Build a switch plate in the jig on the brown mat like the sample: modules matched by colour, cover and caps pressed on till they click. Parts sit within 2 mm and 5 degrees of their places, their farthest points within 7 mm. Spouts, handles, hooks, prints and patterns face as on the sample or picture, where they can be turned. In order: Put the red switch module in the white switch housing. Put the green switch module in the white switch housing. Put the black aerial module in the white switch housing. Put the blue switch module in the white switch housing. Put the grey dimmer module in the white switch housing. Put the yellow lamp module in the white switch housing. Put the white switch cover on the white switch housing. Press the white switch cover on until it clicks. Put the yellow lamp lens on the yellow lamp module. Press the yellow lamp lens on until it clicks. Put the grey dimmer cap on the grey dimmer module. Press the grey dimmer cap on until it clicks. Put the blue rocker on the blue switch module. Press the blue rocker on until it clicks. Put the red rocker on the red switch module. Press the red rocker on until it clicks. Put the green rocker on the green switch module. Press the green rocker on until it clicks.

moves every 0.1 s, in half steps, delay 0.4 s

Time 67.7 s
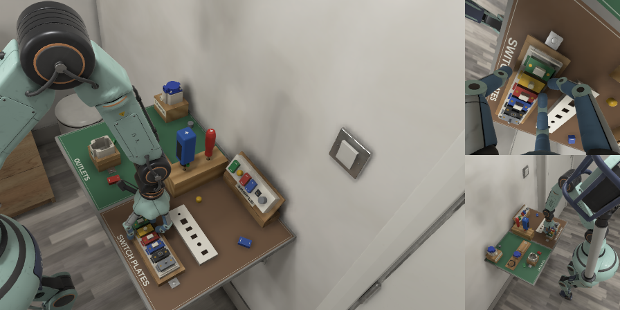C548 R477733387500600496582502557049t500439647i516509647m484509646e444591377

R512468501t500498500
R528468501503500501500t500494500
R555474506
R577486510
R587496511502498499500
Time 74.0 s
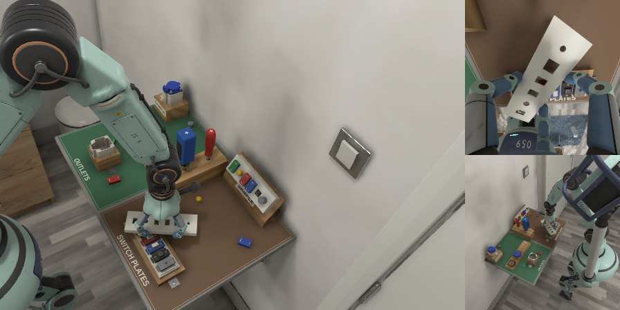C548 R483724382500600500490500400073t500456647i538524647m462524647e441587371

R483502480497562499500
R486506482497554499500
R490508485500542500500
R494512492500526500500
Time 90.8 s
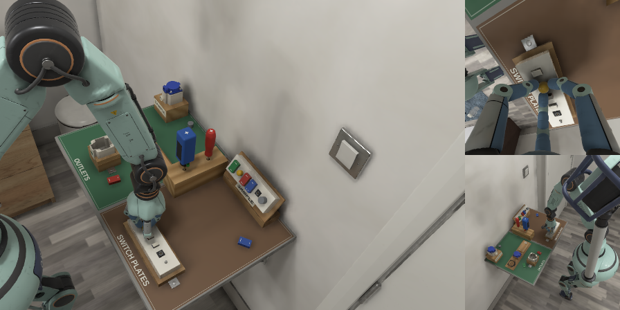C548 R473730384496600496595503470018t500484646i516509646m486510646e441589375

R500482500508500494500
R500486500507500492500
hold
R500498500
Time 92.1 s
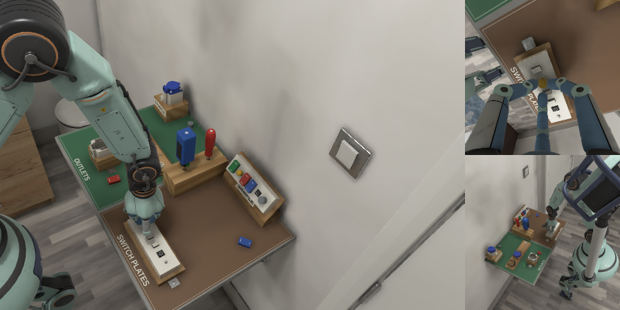C548 R473726384500600500596500471015t500485647i514508647m487508646e438585372

Rt500505500i496497500m504498500
Rt500505500i495497500m504498500
Ri495497500m505497500
Rt500505497i494497497m506496497
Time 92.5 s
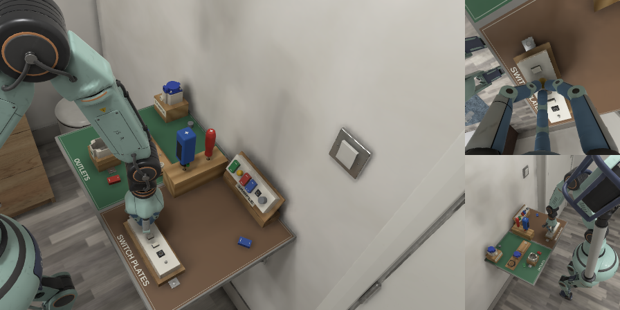C548 R473726384500600500596500471005t500491647i510506647m491505647e438585372

Rt500506497i494496496m506496496
R500502500t500505498i495497497m505497497
R500504500t500506497i493496496m507496496
R500506500
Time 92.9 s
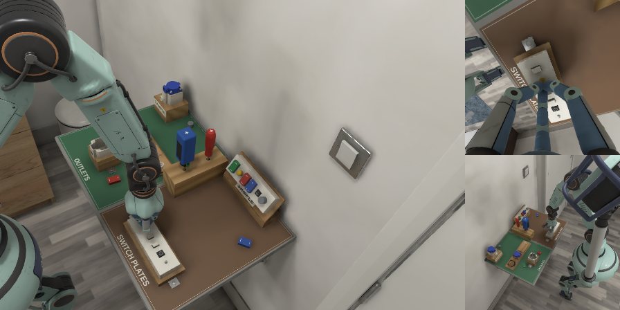C548 R473726384500600500596500471000t500493648i507504648m493504648e438585372

R500510500
R500514500t500506498
R500516500t500506497i494497497m506497497
R498520501t500509496i490495495m509495495
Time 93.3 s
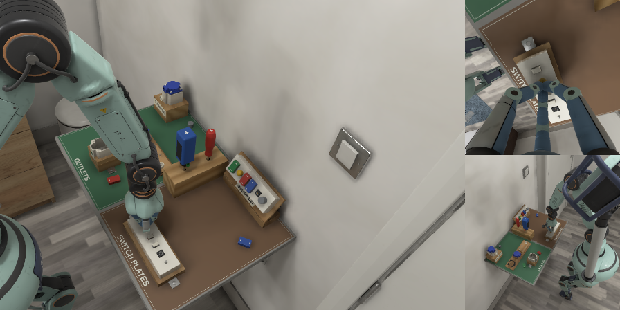C548 R473726384500600500596500471000t500494647i507504647m493504647e438586372

R498524501
R498524501
hold
hold
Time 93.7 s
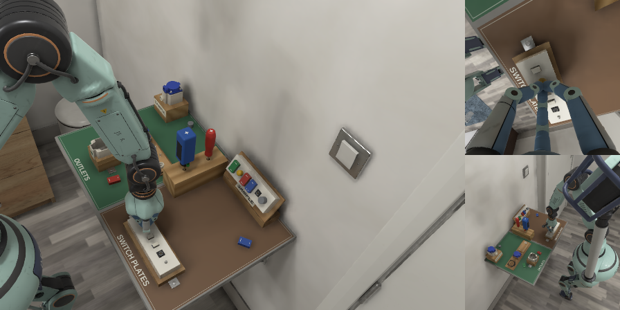C548 R473727384500600500596500471000t500494648i507504647m493504647e439586373

hold
R500510500t500506497i492495496m507496497
R500496500t500496499i501500498m498501499
R499486503t500485499i511506499m489506500
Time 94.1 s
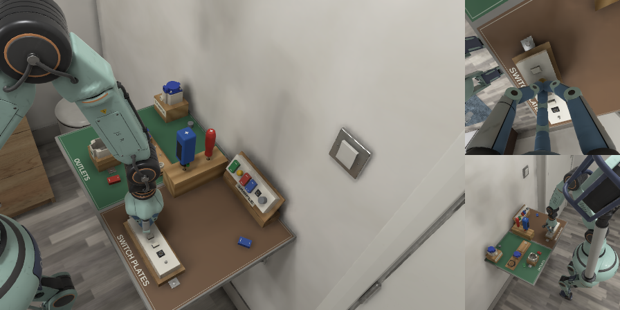C548 R473727384501600500596499471000t500494648i507504647m493504646e439586373

R498478505500496500500t500482499i515508499m485508500
R495480521498484501500t500485500
R492486540498472501500
R486492564498458501500
R482494579499446503500
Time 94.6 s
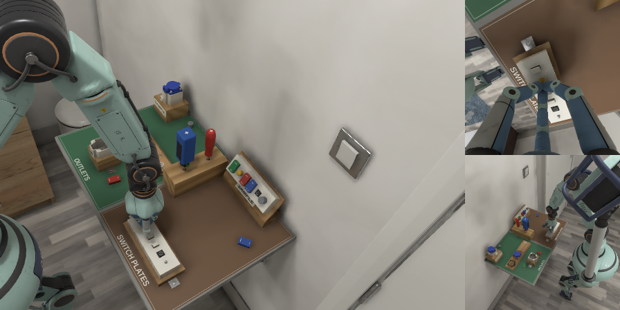C548 R473725384500600500596500471010t500486647i511506646m489507646e436584372

R479498590499438503500
R478500592498438501500
R477500595496436502500
R481500593496436502500
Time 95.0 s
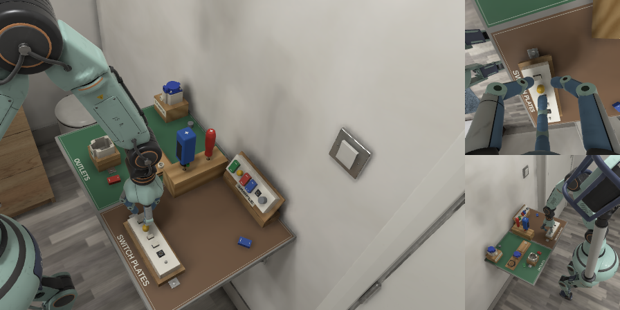C548 R471722393500600499600500491033t500475647i521512646m479512647e434584375

R483500594497434499500
R489500591497436499500
R497500589497436499500
R502502587497436499500
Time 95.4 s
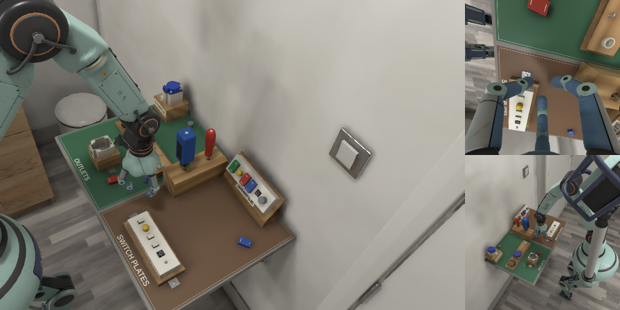C548 R466722415500600495590502543034t500475647i522512646m478512647e431587388

R509502588497436499500
R515502589496436497500
R520500586498436496500
R527500583498436496500
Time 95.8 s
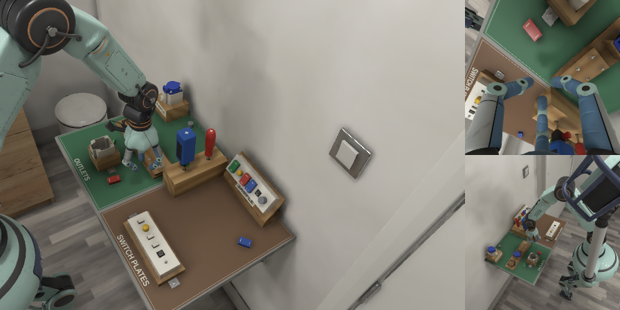C548 R465722435503600493559504581034t500475647i522512646m478512647e430592398

R535500581498436496500
R540502583500434496500
R546502580502436495500
R550502580502436495500
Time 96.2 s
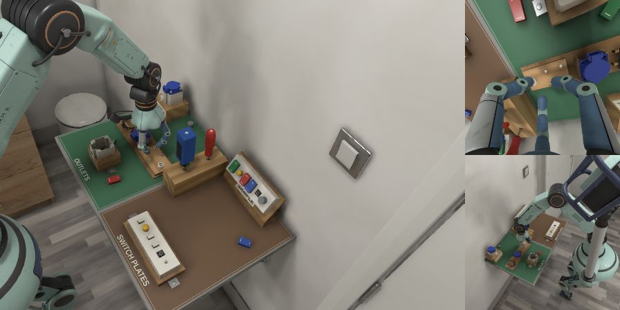C548 R468722454508599493514506599034t500475647i522512646m478512647e430600408

R551504577500436496500
R554508578500436496500
R551514573503440496500
R545518565503446496500
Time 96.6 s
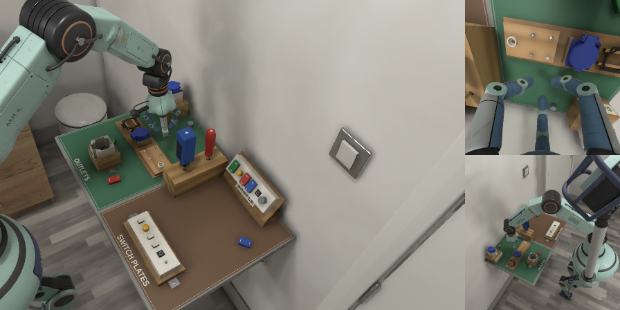C548 R478722473514599498465507593034t500475647i522512646m478512647e433611415

R536522551503458496500
R526526538504468498500
R515526521502482499500
R509522509501492497500
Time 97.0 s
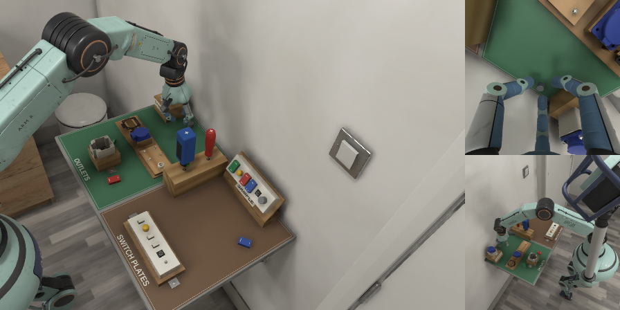C548 R488723487515599503430508571034t500475647i522512646m478512647e437622420

hold
hold
R500500500
hold
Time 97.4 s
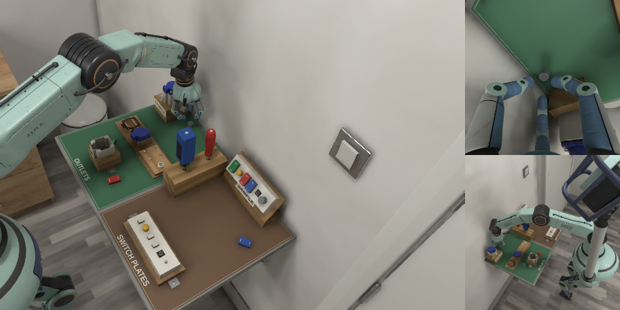C548 R494729496515599508415509551034t500475647i522512646m478512647e440635425

hold
hold
R500514500499498503500
R500528500
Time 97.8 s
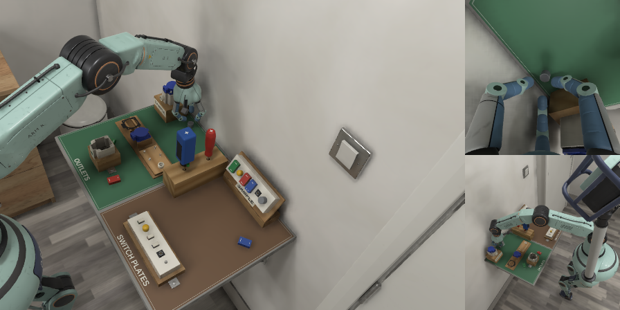C548 R495730497516598509414509551034t500475647i522512646m478512647e440635425

R502536499498500505500
R500534500497500506500
R501526502497500506500
R501516502
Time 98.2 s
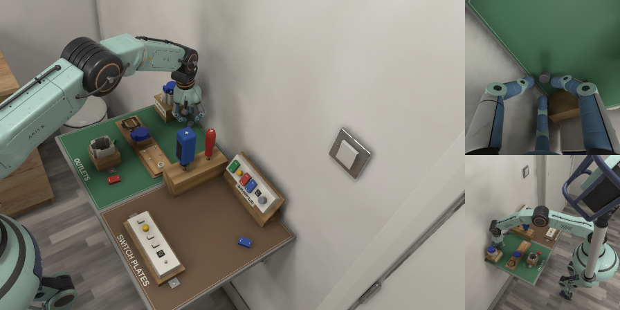C548 R495733497515599508414509550034t500475647i522512646m478512647e441638425

R500508500
hold
hold
hold
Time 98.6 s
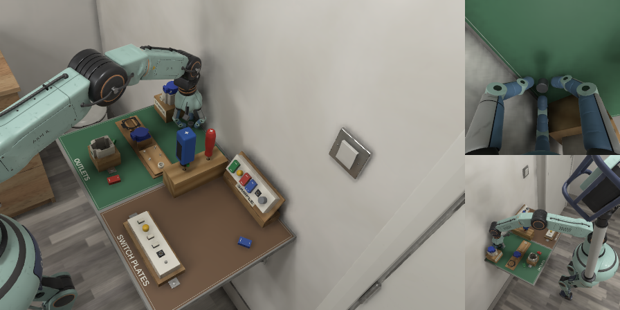C548 R495738497511599506414506550034t500475647i522512646m478512647e442644426

R500498500
R500496500
hold
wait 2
Rt500505500i496498500m505498500
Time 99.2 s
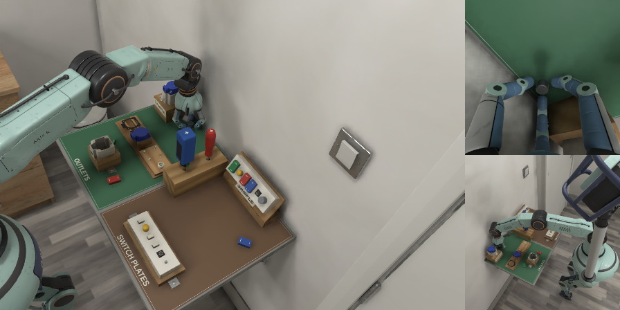C548 R495739497510599506414506550034t500475647i522512646m478512647e442645426

hold
Rt500505500m505497500
Rt500505500i496498500m505497500
Rt500505500i496498500m505497500
Rt500505500i496498500m505497500
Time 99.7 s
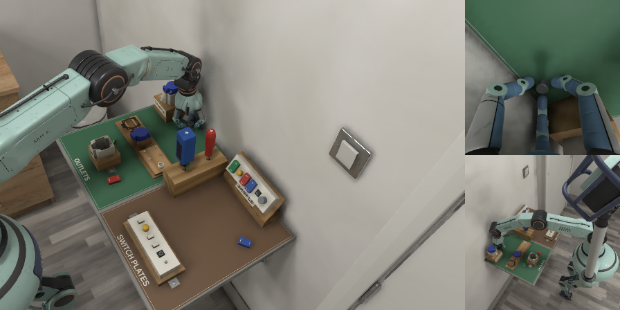C548 R495738497511599506414506550028t500478647i520511646m481511647e442645426

Ri496498500m503498500
Rt500502499i499499500m502498499
Rt500512494i486492492m515491491
Rt500522487i474485481m528484479
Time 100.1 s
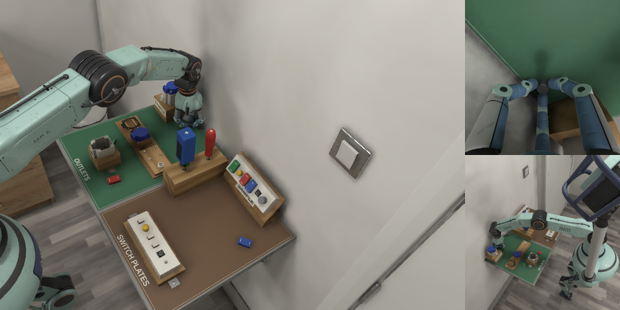C548 R495738497511599506414506550019t500483647i516509647m485509647e442645426

Rt500529481i466480472m535479470
Rt500523486i473484480m529483478
Rt500520489i476486484m524485483
hold
hold
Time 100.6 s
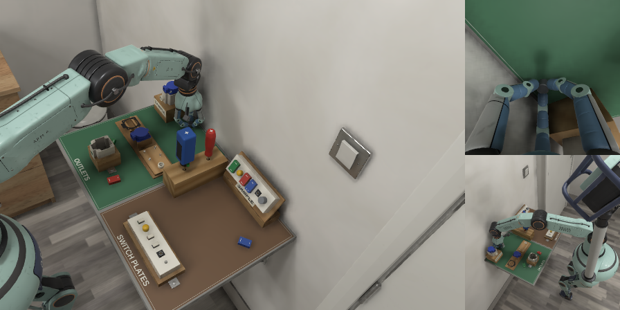C548 R495738497511599506414506550015t500485646i514508646m487508646e442645426

R500486500
R498468496
R489450483
R479440464
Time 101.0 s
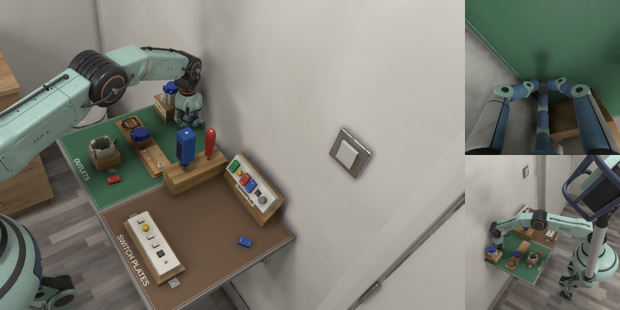C548 R495738497511599506414506550014t500485646i514508646m488508646e442645426

R466444443498498501500t500521488i474485482m526483481
R454456425
R450470416t500524485i471484478m529482477
R449478409500498500500t500526484i469482475m531480474
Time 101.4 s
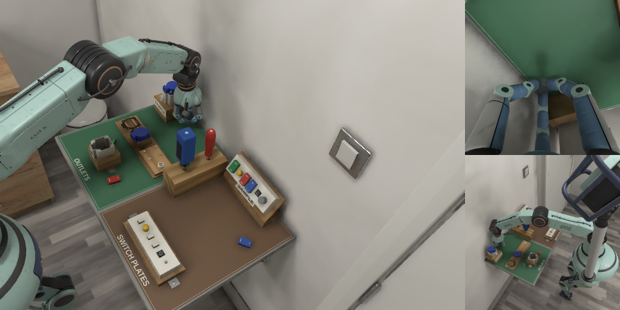C548 R492729493511599507414506550014t500485646i514508646m488508646e440632423

R449488409t500527482i468481473m533479471
R446494409499498503500m533479472
R449498409
R454500407498498501500
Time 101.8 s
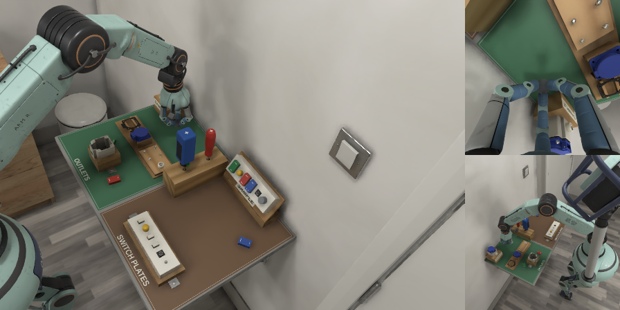C548 R483722478511599507413506549014t500485646i514508646m488508646e437614415

R459500404
R465500401498498501500t500524485i470483477m530481475
R475500400498498501500t500527483i468481473m533479472
R483500396498498501500t500525485i470482476m530481475
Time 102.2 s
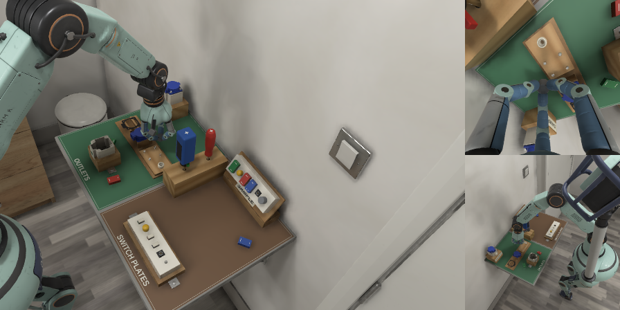C548 R471721455511599508412506548014t500486646i514508646m488508646e430595402

R493500395498498501500t500519490i476486484m524484483
R503500397498498501500t500520489i475485482m526483481
R513500399498498501500t500523486i472483478m529482477
R522500399498498501500t500520489i476486483m524484482
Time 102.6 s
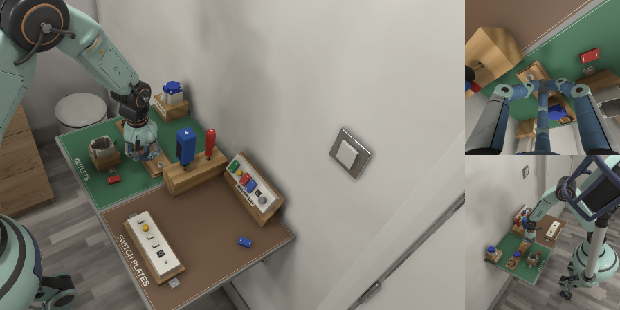C548 R465721436511599507412506547014t500486646i514508646m488508646e428589394

R529500399498498501500t500522487i473485480m527483479
R537500402t500525485i470483477m530481476
R542500406497498499500t500527482i468481473m533480471
R548502405
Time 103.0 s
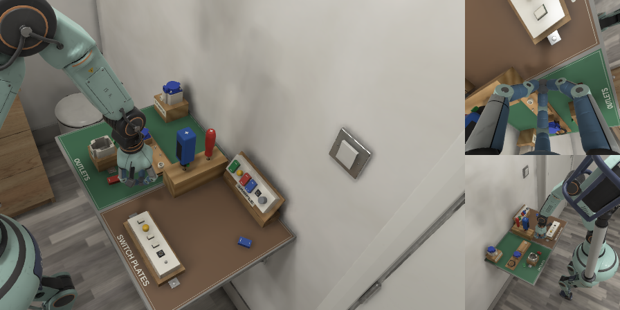C548 R466721413510599507411506545014t500485646i514508646m488508646e428583383

R549502407498498501500m533480472
R547504408t500527483
R545508409499498498500
R546512411499496498500
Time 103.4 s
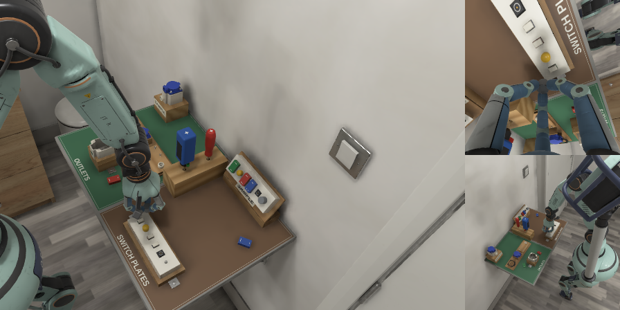C548 R475721389510599507410506544014t500486646i514508646m488508646e432582371

R538516426
R529520447496500500500
R518520470t500524485i470482476m530480475
R508518489t500519490i476486484m524484483
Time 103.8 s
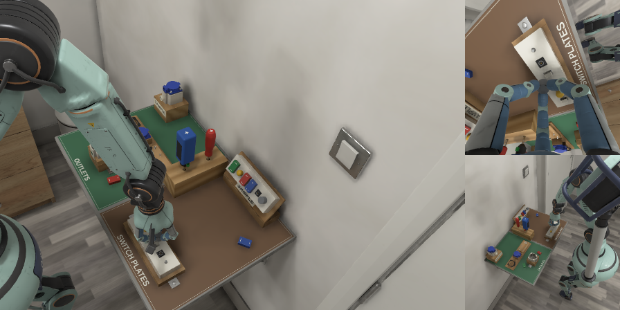C548 R484722372510599508410505543014t500486646i514508646m488508646e437583365

R501512497
Ri476486483
hold
hold
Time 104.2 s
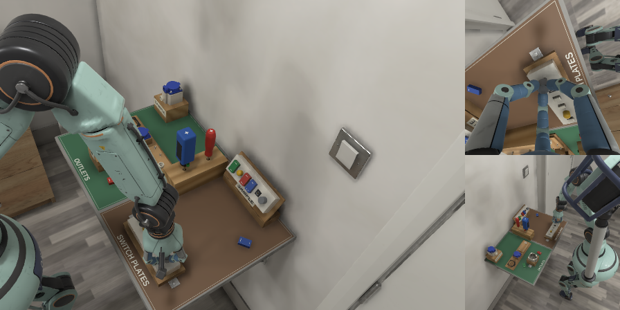C548 R490727361509599507409506542014t500486646i514508646m488508646e444588359

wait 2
R497502499498500501500
R496502500
R496502500
R498502501
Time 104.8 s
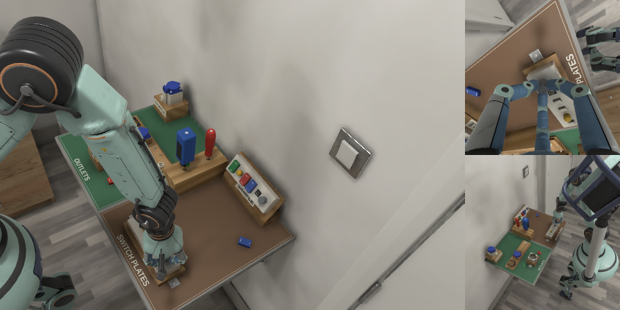C548 R490727361509599506409506542014t500485646i514508646m487508646e445588359

R500504500
R500504500
R500506500t500521488i475485482m526483481
Rt500520489i476486484m524484483
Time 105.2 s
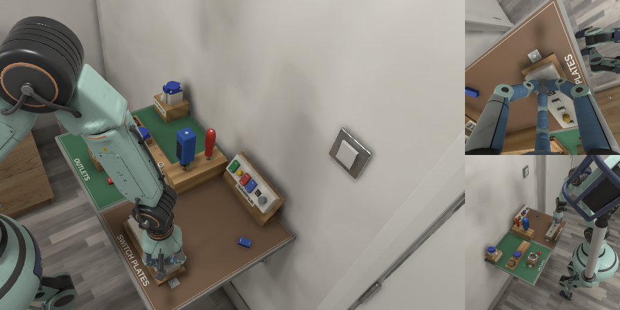C548 R489728361509599505409506542014t500485646i514508646m487508646e445588360

R500504500
hold
Rt500521488i475485482m526484481
Rt500524485i472483478m529482477
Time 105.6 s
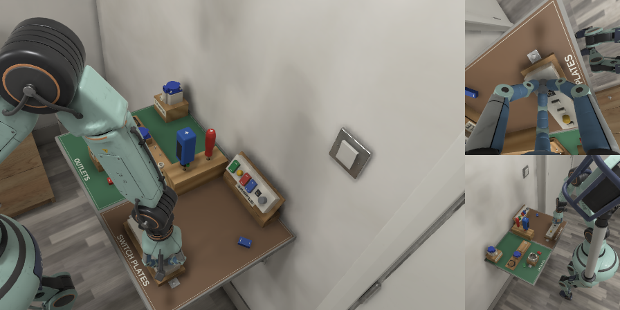C548 R489728361509599505410506542014t500485646i514508646m487507646e445588360

Rt500527483i469482475m531480474
Rt500528482i468481473m533480472
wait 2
R502502504
R505502504
R502502504
R499502503
R498502501
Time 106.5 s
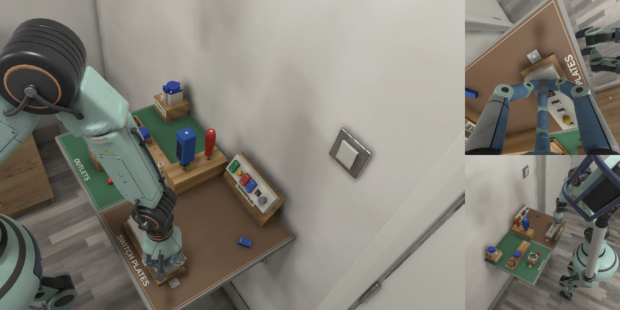C548 R489729361509599505410506542014t500485646i514508645m488507646e446589360

R499502498
hold
R502502499
hold
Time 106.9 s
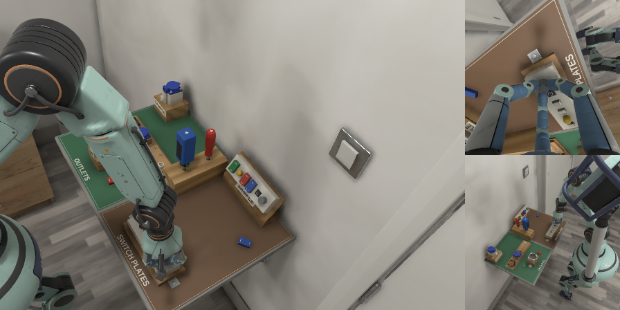C548 R489729362509599505409506542014t500485646i514508645m488507646e446589360

R503502501
R502502504
hold
hold
R500504500
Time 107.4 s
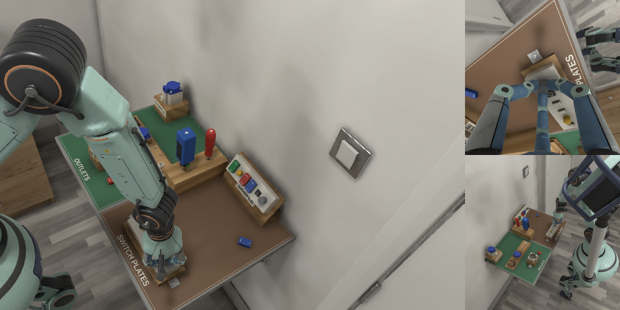C548 R489729361509599505409506542014t500485646i514508645m488507646e446589360

hold
hold
hold
R501496502
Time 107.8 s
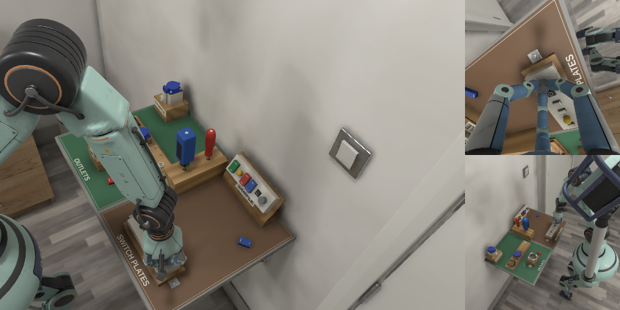C548 R489729361509599505409506542014t500485646i514508645m488507646e446589360

R500492500
R500492500t500525484i470483476m530481475
R500496500t500520489i476486484m523484483
hold
hold
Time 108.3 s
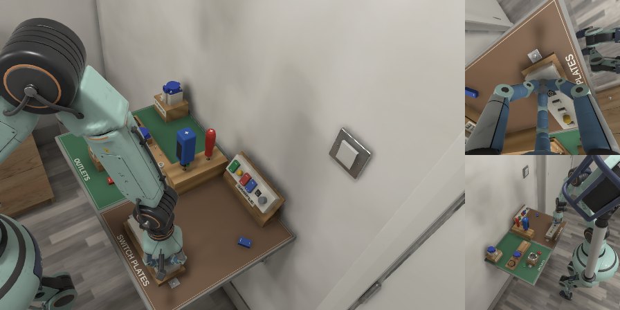C548 R489728361509599505409506542014t500485646i514508645m488507646e445588360

hold
hold
hold
hold
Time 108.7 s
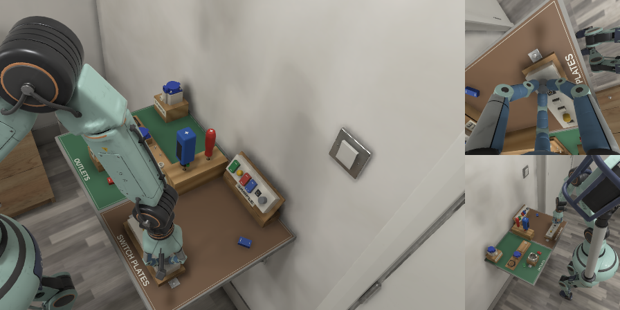C548 R489727361509599505409506542014t500485646i514508646m487507646e445588360

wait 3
R498502501
R498504501
R500506500
hold
R500504500m524485483
hold
hold
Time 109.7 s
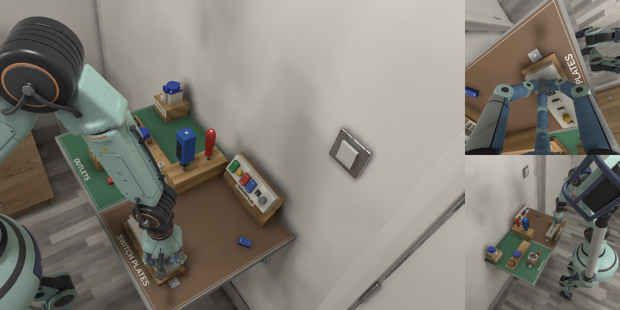C548 R489728361509599505409506542014t500485646i514508646m487507646e445588360

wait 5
R500500500500504500500t500511495i487492493m513492493
R500500500500508500500t500501500i499500500m501500500
Rt500498500i502501500m498501500
R501500502500504500500t500496500i503502500m497502500
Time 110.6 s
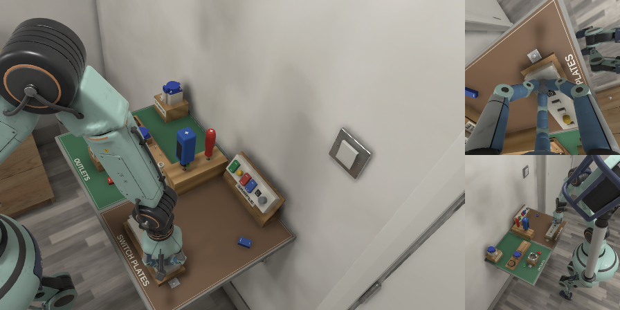C548 R489728361509599505409506542014t500485646i514508646m487507646e445588360

R501494502498508505500t500497499
R501488502496514509500
R503484501495520512500t500499500m498501500
R502484499495520512500t500499500m498501500
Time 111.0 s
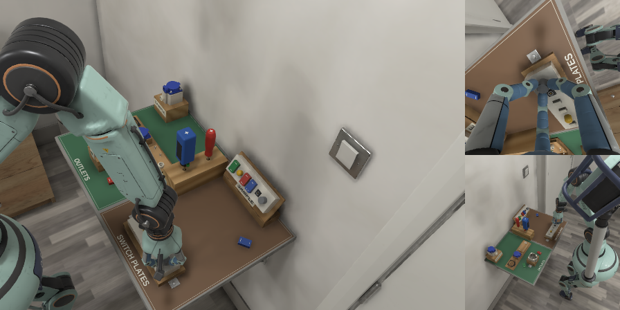C548 R489728362509599505411506546020t500482647i516509646m485509647e445588360

R501490497495512507500
Rt500499500
hold
hold
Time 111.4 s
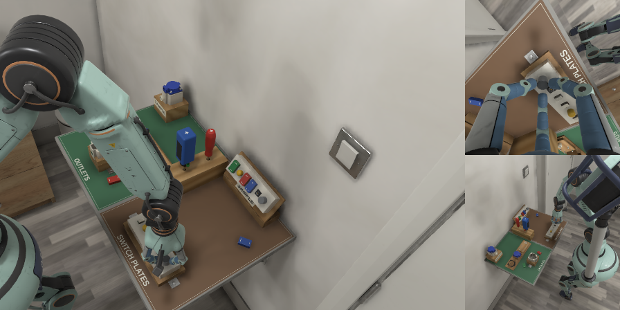C548 R489726362503600501417501556023t500480646i517510646m484510647e445588361

Rt500504501i497498501m505497500
hold
Rt500505500i496498500
Rt500506500i495497500m505497500
Rt500506500i495497500m505497500
